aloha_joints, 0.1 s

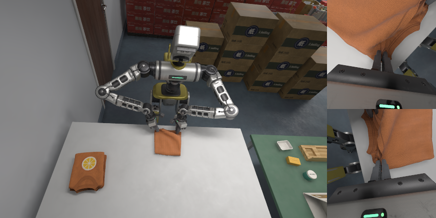R joints 63 59 -101 135 43 -52 -5, 300 -107 834, 22 41 -89, 97 0 24, 5. L joints 76 24 -112 126 47 -76 40, 307 38 825, 25 -9 -96, -92 -33 -21, 5. Torso joints 423. Base. Camera 938 -182 1892, -62 9 -78, 2 99 10
[1.332, 0.426, -1.949, 2.195, 0.824, -1.321, 0.692, 0.05, 1.094, 1.021, -1.767, 2.361, 0.745, -0.903, -0.092, 0.04, 0.423, 0.000, 0.000, 0.000]

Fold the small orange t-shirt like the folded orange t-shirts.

[1.335, 0.432, -1.947, 2.188, 0.830, -1.313, 0.680, 0.04, 1.093, 1.021, -1.767, 2.361, 0.744, -0.903, -0.092, 0.02, 0.423, 0.000, 0.000, 0.000]
